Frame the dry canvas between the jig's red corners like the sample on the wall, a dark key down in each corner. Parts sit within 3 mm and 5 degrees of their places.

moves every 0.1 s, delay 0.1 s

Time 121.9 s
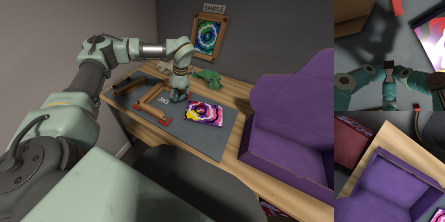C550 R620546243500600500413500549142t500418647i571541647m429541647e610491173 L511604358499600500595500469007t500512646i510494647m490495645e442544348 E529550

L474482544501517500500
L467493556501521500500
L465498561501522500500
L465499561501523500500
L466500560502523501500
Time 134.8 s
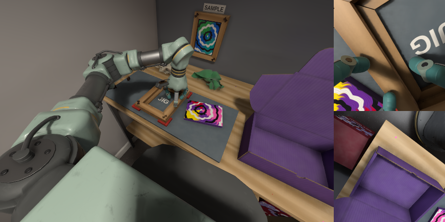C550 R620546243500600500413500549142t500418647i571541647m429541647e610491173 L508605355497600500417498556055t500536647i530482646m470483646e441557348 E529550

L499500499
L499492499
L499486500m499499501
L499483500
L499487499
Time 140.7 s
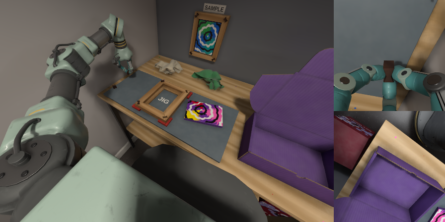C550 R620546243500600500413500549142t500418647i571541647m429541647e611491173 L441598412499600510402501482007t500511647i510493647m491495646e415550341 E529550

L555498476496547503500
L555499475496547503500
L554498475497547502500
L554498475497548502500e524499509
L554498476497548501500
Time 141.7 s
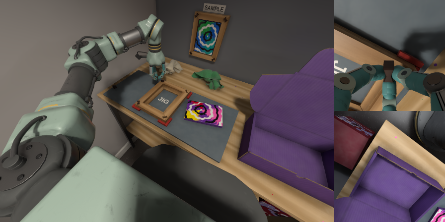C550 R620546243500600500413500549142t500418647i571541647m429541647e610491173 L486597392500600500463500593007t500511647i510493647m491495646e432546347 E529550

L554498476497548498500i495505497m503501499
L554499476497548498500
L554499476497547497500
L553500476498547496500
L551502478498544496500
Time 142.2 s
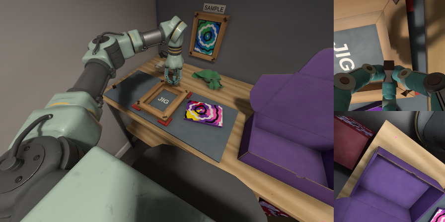C550 R620546243500600500413500549142t500418647i571541647m429541647e610491173 L509597382500600495532505595007t500511647i510494647m491494646e448544349 E529550

L545507480498540497500
L530513486498527498500m502501499
L515517492499515498500
L503514498500505499500
Li496505497
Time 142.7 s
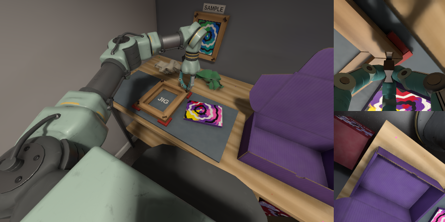C550 R620546243500600500413500549142t500418647i571541647m429541647e610491173 L526601375501600491574505567007t500511647i510494647m491494646e462544348 E529550

hold
hold
L499499499
hold
Li495505497
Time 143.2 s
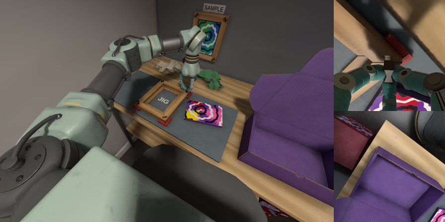C550 R620546243500600500413500549142t500418647i571541647m429541647e610491173 L526603375501600492575505566007t500511647i511494647m491494646e462546348 E529550

L498499500
L497499500
hold
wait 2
L498500499501499500500
L498501499502498499500
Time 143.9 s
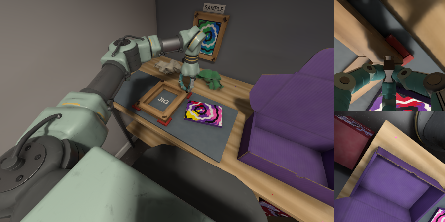C550 R620546243500600500413500549142t500418647i571541647m429541647e610491173 L526603375501600492575505567007t500511647i511494647m491494646e462546348 E529550

hold
L499502499
L499503499
L499505499t500497498i496504498
L499505499t500499500i499501500m501500500
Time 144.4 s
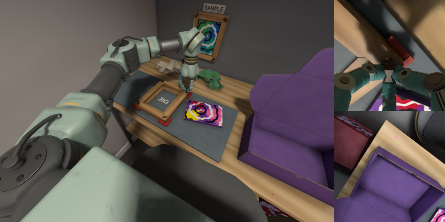C550 R620546243500600500413500549142t500418647i571541647m429541647e610491173 L526605375502600494573503568007t500511647i511494647m491494646e460547348 E529550

Lt500501500i501500500m499500500
Lt500502500i502499500m498499500
Lt500503500i503498500m497498500
L498499500t500504500i504498500m496497500
Lt500506499i504498499m495497500
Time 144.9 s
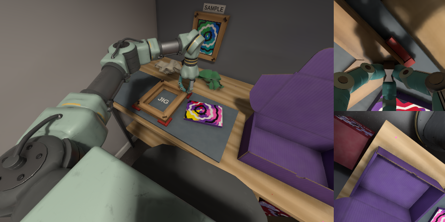C550 R620546243500600500413500549142t500418647i571541647m429541647e610491173 L526606375502600493573503568011t500513647i513493647m489494646e460548348 E529550

Lt500504499i502499499
hold
L499496499
L499489499
L493481500500502500500
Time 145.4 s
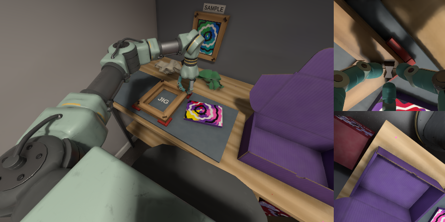C550 R620546243500600500413500549142t500418647i571541647m429541647e610491173 L525606375502600493573503568020t500518646i516491646m484491646e460548348 E529550

L478477502500506500500
L461478504501511500500t500501500i501499500m499500500e468488501
L445486507501516499500e452494500
L436493508501518499500
L432498509501520499500
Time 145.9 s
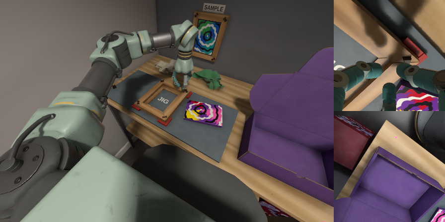C550 R620546243500600500413500549142t500418647i571541647m429541647e610491173 L515598376502600494580502560022t500519646i516491646m484491646e451543349 E529550

L432499509502520500500
L433500509502520500500
L433499508502520500500
L433499508501520500500
L433499508501520500500
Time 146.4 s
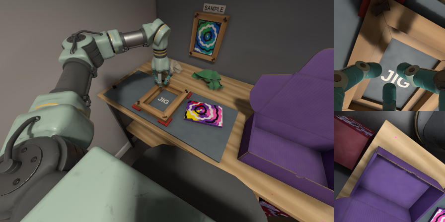C550 R620546243500600500413500549142t500418647i571541647m429541647e610491173 L488599380501600496594500535022t500519646i517490646m484491646e427542345 E529550

L433499509501520500500
L433499509501520500500
L433499508501520500500
L433498508502520500500
L433499508502520500500
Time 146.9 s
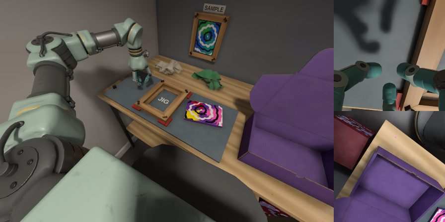C550 R620546243500600500413500549142t500418647i571541647m429541647e611491173 L460599385501600497600500506022t500519646i517490646m484491646e408541338 E529550

L433499509502520500500
L433499509501521501500
L434499509501520501500
L436499508501520501500
L444502507501517500500
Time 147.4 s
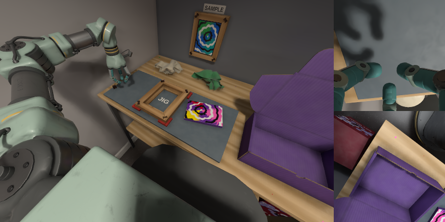C550 R621546243500600500413500549142t500418647i571541647m429541647e611491173 L432599389500600499597500477022t500519646i517490646m483491646e395541329 E529550

L461508504501512500500
L478512502501507501500
L492509500
hold
hold
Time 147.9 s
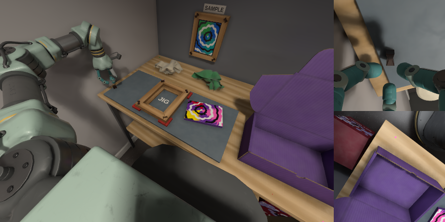C550 R621546243500600500413500549142t500418647i571541647m429541647e611491174 L416603391500600500592500461022t500519646i517490646m483491646e391543325 E529550

hold
hold
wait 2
L502498498
hold
hold
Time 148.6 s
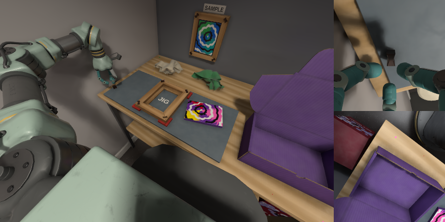C550 R621546243500600500413500549142t500418647i571541647m429541647e611491173 L416603391499600501592501461022t500519646i517490646m483491646e390543325 E529550

hold
L500506499
L500514499500499499500
L500522499
L500522499t500497500i497502500m503502500
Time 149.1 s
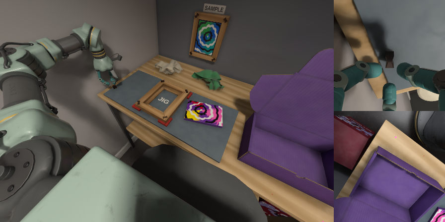C550 R621546243500600500413500549142t500418647i571541647m429541647e611491174 L417604391500600501592501461022t500519646i517490646m483491646e390543325 E529550

L500516499t500496500i496503500m504502500
L500508499t500496500m504502500
Lt500496500i496503500m504502500
L500499499500500500500t500496500i496502500m504502500
Lt500496500i496502500m504502500
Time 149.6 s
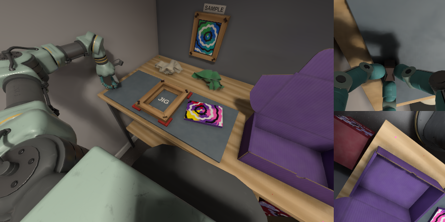C550 R621546243500600500413500549142t500418647i571541647m429541647e611491173 L417611391500600500592500462013t500515646i513493647m487493647e391546325 E529550

Lt500498499i497502498m503502498
Lt500498499i496503498m503502498
L500497499t500497499i495504498m504502498
L500490499t500496499i496503498
L501480498
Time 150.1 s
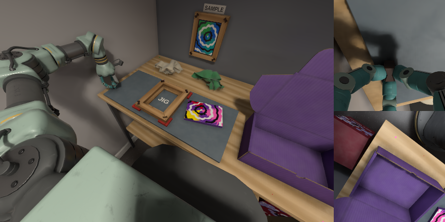C550 R621546243500600500413500549142t500418647i571541647m429541647e611491173 L416611391500600500592500462007t500512646i510494647m491495646e391546326 E529550

L502466497500498500500
L506459494500494500500
L520465484500481500500
L536478473500467500500
L548490464499455500500
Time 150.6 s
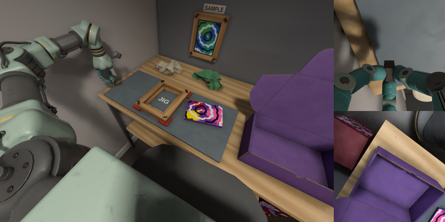C550 R621546243500600500413500549142t500418647i571541647m429541647e611491173 L418599390500600500595500468007t500512647i510494647m491495646e390542325 E529550

L552496460499450500500
L553498459499449500500
L553499459500449500500
L553499459500449499500
L553499459500448499500
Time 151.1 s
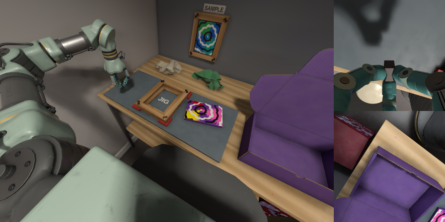C550 R621546243500600500413500549142t500418647i571541647m429541647e611491174 L439597374500600500594500535007t500512647i510494647m491495646e390543325 E529550

L554499460500448499500
L553499460499448499500e524501519
L554499460499448499500e527501521
L553498459499448499500i496504498m502502499
L553498459499448500500
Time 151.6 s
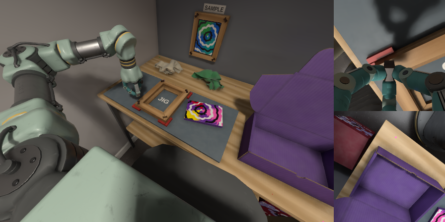C550 R621546243500600500413500549142t500418647i571541647m429541647e611491174 L462597357500600500546500589007t500512647i510494647m491495646e397544331 E529550

L553498459499448500500
L553499460500448500500
L552500460500448499500
L550503462500450499500
L545506465499455499500
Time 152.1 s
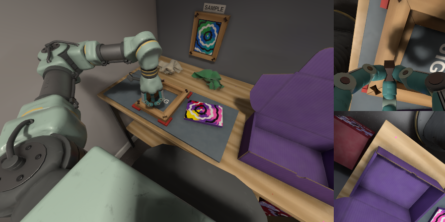C550 R620546243500600500413500549142t500418647i571541647m429541647e610491174 L484597341500600501473499596007t500512647i510494647m491495646e414547341 E529550

L532513475499468499500
L517517486
L505515495500493500500
hold
L498502500500500500500
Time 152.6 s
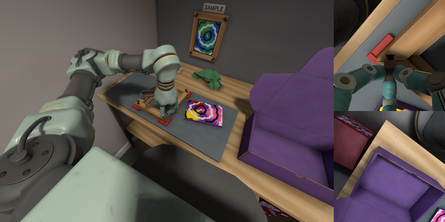C550 R620546243500600500413500549142t500418647i571541647m429541647e610491174 L496602331500600500436500576007t500512647i510494647m491495646e428554346 E529550

hold
hold
L499500500500500502500
L499500500501500504500
L499501500501500504500
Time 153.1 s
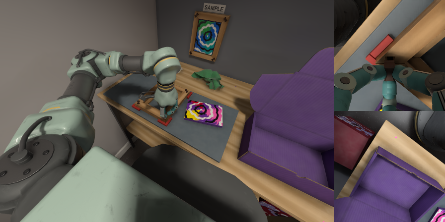C550 R620546243500600500413500549142t500418647i571541647m429541647e610491174 L496603331500600500435500576007t500512647i510494647m491495646e429554346 E529550

Lt500496498i497505497m503500499
L499501500500500501500
L499501500
L499504499
L499506499t500497498i497503498m501501499
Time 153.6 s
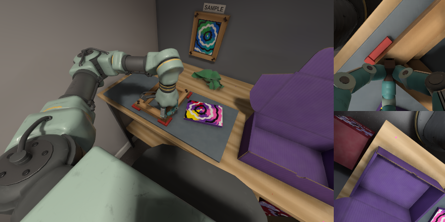C550 R620546243500600500413500549142t500418647i571541647m429541647e610491174 L496604331496600500436497576007t500512646i511495646m491494646e431554346 E529550

L499506499t500499500i499501500m500501500
L499504499t500501500i501500500m499500500
Lt500502500i502499500m498498500
Lt500503500i503499500m497498500
Lt500504500i504498500m496497500
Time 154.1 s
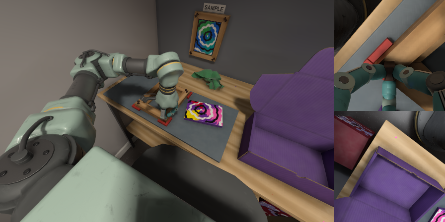C550 R620546243500600500413500549142t500418647i571541647m429541647e610491174 L496606331496600500435497576009t500513647i512494647m490494646e431555346 E529550

Lt500504500m495498500
Li502498500
hold
Li501499500
L499499500
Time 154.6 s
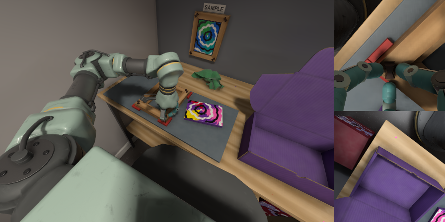C550 R620546243500600500413500549142t500418647i571541647m429541647e610491174 L496606331496600500436497576020t500518647i516491647m485491646e431555346 E529550

L498500500
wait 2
L499499500
Lm499500501
hold
L499494499
L499487499m499499501
L508479501500497500500
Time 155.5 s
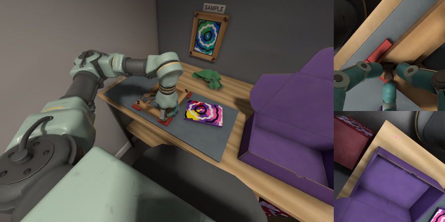C550 R620546243500600500413500549142t500418647i571541647m429541647e610491174 L496606331496600500435497576020t500518647i516491647m484491647e430555346 E529550

L524476505500491499500
L543479510500484499500t500508500i507496500m493496499
L557487513500478498500t500517500i514492500m486492499
L565494515500475498500t500524500i521488500m480488500
L567498516501474498500t500526500i524486500m476487500
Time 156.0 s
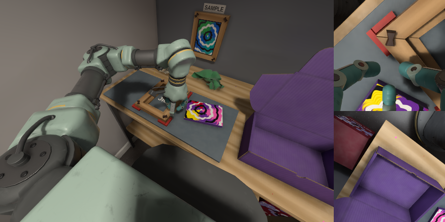C550 R620546243500600500413500549142t500418647i571541647m429541647e610491174 L510598335497600500423498563041t500529647i524486647m476486646e447552349 E529550

L566499516501474498500t500527500i525486500m475486500
L565499515501474498500t500526500i525486500m475486500
L554503512500479498500t500525500i524486500m475486500
L537510508500485498500t500522500i521487499m479487499
L518512505t500513500i514492499
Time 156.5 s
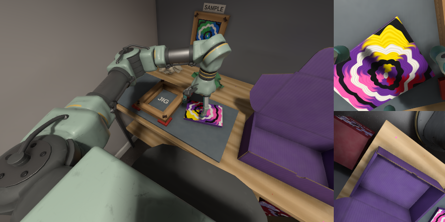C550 R620546243500600500413500549142t500418647i571541647m429541647e610491173 L535598340499600499406499534117t500566647i557467648m443467648e467553347 E529550

L505509502t500507500
Lt500505499m498499500
Lt500503499
Lt500501499
Lt500499500
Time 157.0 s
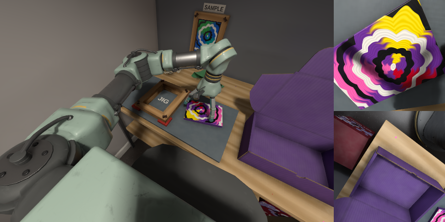C550 R620546243500600500413500549142t500418647i571541647m429541647e610491173 L540602342500600499404500528142t500583647i571459647m429459646e471555346 E529550

Lt500501499i501499499m499500499
Lt500509496i508495496m492496496
Lt500518488i516490489m483491489
Lt500523484i521488485m479488485
Lt500519485i517490486m482490486
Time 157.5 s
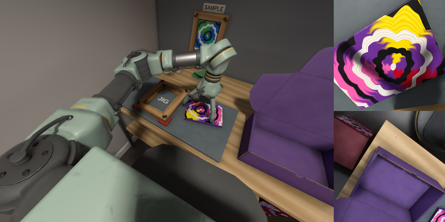C550 R620546243500600500413500549142t500418647i571541647m429541647e610491173 L540602342500600499404500528142t500591642i578455643m422455643e471555346 E529550

Li511494490
Lt500504496
Lm499499498
hold
L499501499t500491507i492505506m508504505
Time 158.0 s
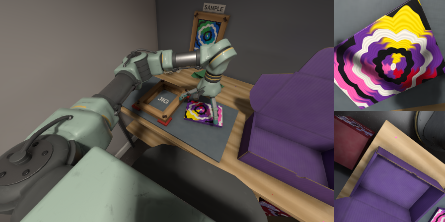C550 R620546243500600500413500549142t500418647i571541647m429541647e610491173 L540602342500600499404500528142t500609627i595445629m405445629e471555346 E529550

L499506499t500488510i488507509m511506508
L499513499i489507508m511506508
L498520499501499501500t500487509i490505507m510506507
L498522499t500494504
L498520499t500495504i496502504m505503504
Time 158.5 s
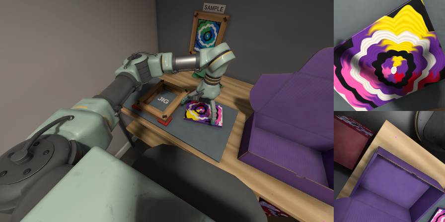C550 R620546243500600500413500549142t500418647i571541647m429541647e610491173 L540606342500600499404500528142t500596638i583452638m417452638e471558346 E529550

L499514500t500490506i491506507m509505507
L499509500t500490506i490506506m509505506
Lt500489504i488507505m510506505
Lt500492501i490506502m511506502
Lt500499499i497501501m505503501
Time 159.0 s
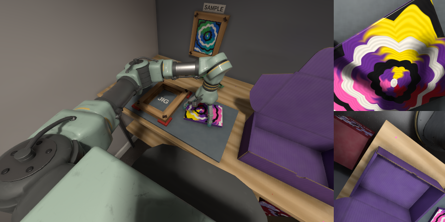C550 R620546243500600500413500549142t500418647i571541647m429541647e610491173 L540612342499600500404499527142t500583646i571459646m428459646e471562346 E529550

Lt500502500i492504504m508504504
Lt500496502i484509506m515508506
Lt500491503i478512506m521512506
L498495499t500490503m521510505
L498487499i479509505
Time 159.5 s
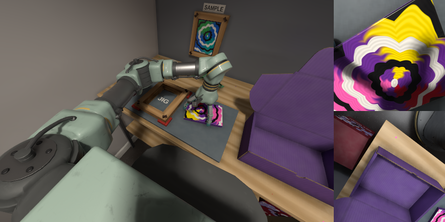C550 R620546243500600500413500549142t500418647i571541647m429541647e610491173 L540612342499600500404499527142t500582646i569462647m431462647e471562346 E529550

L498474500500501500500
L498461500
L491459504500509500500m521508505
L481469509500521499500
L471482515500532500500
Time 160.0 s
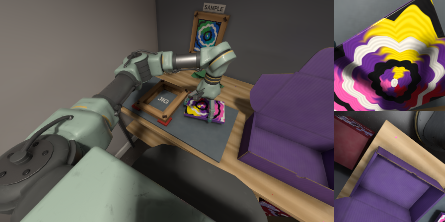C550 R620546243500600500413500549142t500418647i571541647m429541647e610491173 L539602342499600500404499530142t500582646i569463647m431463647e471555346 E529550

L466493518500538500500
L465497519500540500500
L465498519500540500500
L466498519500540500500
L466498519500540500500
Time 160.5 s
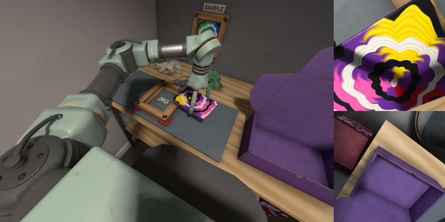C550 R620546243500600500413500549142t500418647i571541647m429541647e610491173 L527598349500600500432499573142t500582646i569463647m431463647e457548349 E529550

L465499518500540500500
L465499518500540500500i479507505m521507505
L465498519500540500500
L466498519500540500500
L466498519500540500500
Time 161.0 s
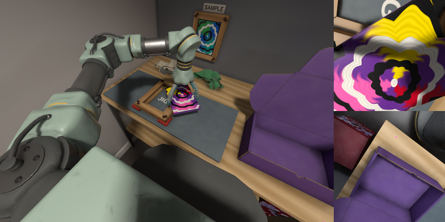C550 R620546243500600500413500549142t500418647i571541647m429541647e610491173 L513598357500600500483500599142t500581646i569462647m431462647e443543348 E529550

L466499518500540500500
L466500519501540500500
L466504518501539500500
L472509515501532500500
L482516509500521500500
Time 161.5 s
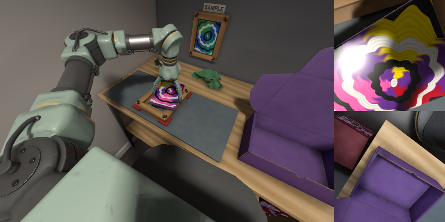C550 R620546243500600500413500549142t500418647i571541647m429541647e610491173 L499598366500600501540499592142t500581646i569462647m431462647e431540346 E529550

L492516503
L497511500
hold
hold
hold
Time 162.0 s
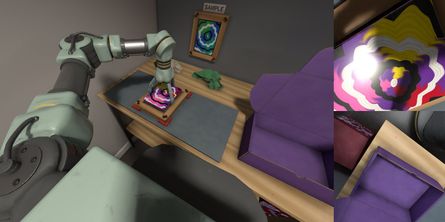C550 R620546243500600500413500549142t500418647i571541647m429541647e610491173 L495604368501600501556499583142t500581646i569462647m431462647e427542345 E529550

L500501499
L501503499i478507505m522506505
L501505500
L501505500t500493502i484506504m516505504
L500504500t500498501i495502502m505502502
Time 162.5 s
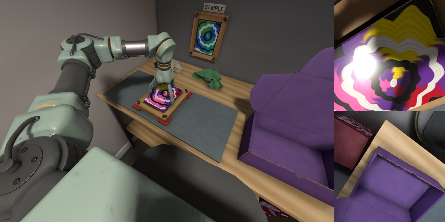C550 R620546243500600500413500549142t500418647i571541647m429541647e610491173 L495605368500600501556499583142t500581646i569462647m431462647e428543346 E529550

Lt500501500i501500500m499500500
Lt500503500i502499500m498500500
Lt500504499i502499499m497499499
Lt500505498i504498498m496498498
Lt500506496i506496496m494495496
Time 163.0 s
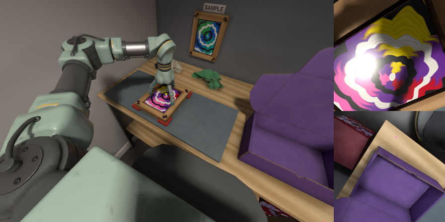C550 R620546243500600500413500549142t500418647i571541647m429541647e610491173 L495606368500600501556499583142t500585645i571461646m428461647e428544346 E529550

Lt500504497i505496496
Li503496497
hold
hold
hold
L499492499
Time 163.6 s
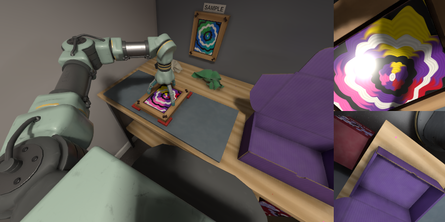C550 R620546243500600500413500549142t500418647i571541647m429541647e610491173 L495606368500600501556499583142t500590642i577456642m423456643e428544346 E529550

L499482498m500499500
L498465497
L496451494t500503498i504498498m497497497
L493442489t500512492i511494492m489494491
L490438485t500519485i518489486m482490486
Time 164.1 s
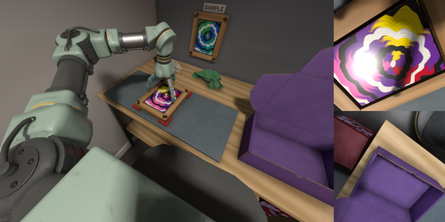C550 R620546243500600500413500549142t500418647i571541647m429541647e610491173 L494595367501600501556499583142t500591641i578455641m422455642e427539345 E529550

L488439482i515491488
L487442482
L489454485
L492467489
L496482494
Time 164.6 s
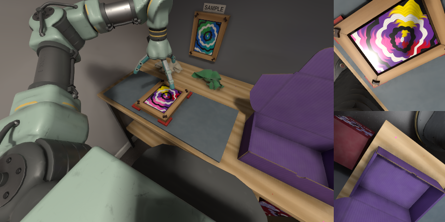C550 R620546243500600500413500549142t500418647i571541647m429541647e610491174 L490572361501600501556499583142t500608627i594446630m405445629e423525342 E529550

L498491497
hold
hold
hold
hold
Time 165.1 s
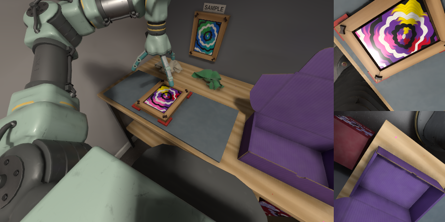C550 R620546243500600500413500549142t500418647i571541647m429541647e610491173 L489569360500600501556499583142t500608627i594446630m405445629e423523340 E529550

hold
hold
hold
hold
hold
